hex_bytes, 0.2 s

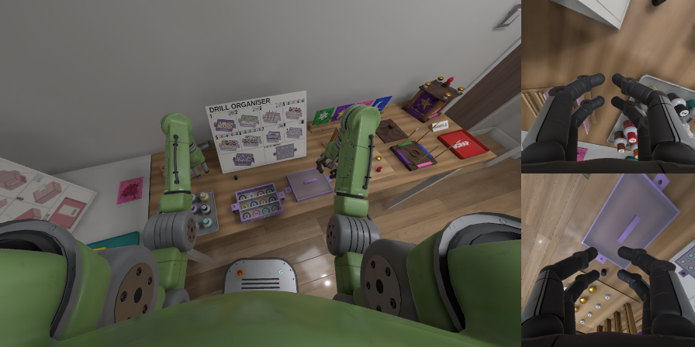R 270 579 372, 0 100 0, -80 0 60, 26, tips 18 -21 146, 18 21 147, -18 21 147, -18 -21 147. L -253 625 399, 1 100 0, 54 0 -84, 8, tips 19 12 147, 18 -12 146, -18 -12 147, -18 13 146. Base. Camera 701, 0 85 52, 100 0 0

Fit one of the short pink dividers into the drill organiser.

800800800800800800CAE8008008008008008008008008008008008006955B48087FD7FF76EEF3800800800800800800800800800800800800800800800
